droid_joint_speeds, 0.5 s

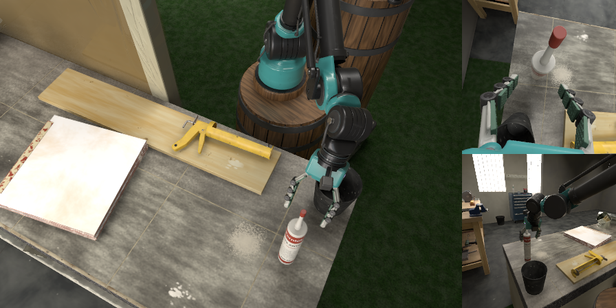R joints -50 13 123 -18 69 42, 669 391 209, 44 9 -89, 19 -98 0, 86. Camera 1102 529 1074, -41 -38 -83, -68 73 1

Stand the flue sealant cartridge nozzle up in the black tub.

[0.10, 0.17, 0.03, 0.04, -0.03, -0.10, 0.26]
